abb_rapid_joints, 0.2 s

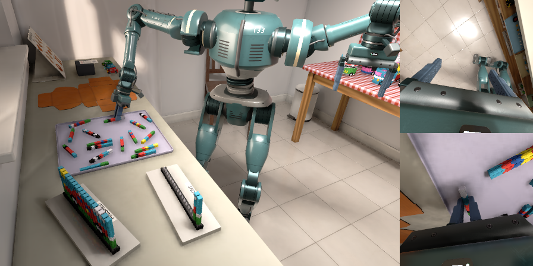R joints 62 110 -114 119 -140 34 -103, 221 -535 22, 28 -21 -94, 61 79 1, 13. L joints -1 116 14 112 119 -92 26, 348 391 361, 0 0 -100, 0 -100 0, 110. Torso joints 385. Base. Camera 1187 164 628, -82 -24 -51, -31 95 4
T_ROB_R: MoveAbsJ [62.4,109.8,-113.7,118.9,-139.5,33.5,-102.7], vmax, fine, tool0;
T_ROB_R: g_MoveTo 13.3;
T_ROB_L: MoveAbsJ [-0.5,116.0,14.1,111.9,119.0,-91.8,25.8], vmax, fine, tool0;
T_ROB_L: g_MoveTo 110.0;
Set_torso [385.0];
Set_base [0.0,0.0,0.0];

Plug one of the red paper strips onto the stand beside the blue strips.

T_ROB_R: MoveAbsJ [62.0,111.5,-108.5,122.6,-134.8,37.4,-104.5], vmax, fine, tool0;
T_ROB_R: g_MoveTo 8.4;
T_ROB_L: MoveAbsJ [-0.6,116.0,14.1,111.9,119.0,-91.7,25.8], vmax, fine, tool0;
Set_base [-0.1,0.1,0.0];
